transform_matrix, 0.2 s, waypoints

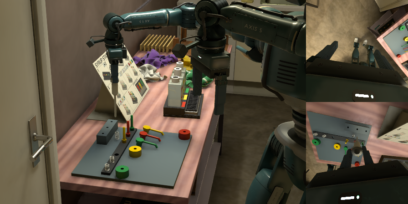R 478 -506 253, 1 0 -100, -14 -99 0, 31. L 436 202 438, 0 0 -100, 0 -100 0, 110. Base. Camera 909 1178 884, -30 -87 -39, -95 33 0
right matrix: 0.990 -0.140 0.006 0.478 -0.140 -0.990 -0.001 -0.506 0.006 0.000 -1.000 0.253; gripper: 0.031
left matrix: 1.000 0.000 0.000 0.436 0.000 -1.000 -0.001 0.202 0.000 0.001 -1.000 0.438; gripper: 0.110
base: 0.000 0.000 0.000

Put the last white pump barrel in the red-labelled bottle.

right matrix: 0.990 -0.140 0.001 0.432 -0.140 -0.990 0.001 -0.528 0.001 -0.001 -1.000 0.270; gripper: 0.022
left matrix: 1.000 0.000 0.000 0.436 0.000 -1.000 0.000 0.202 0.000 0.000 -1.000 0.438
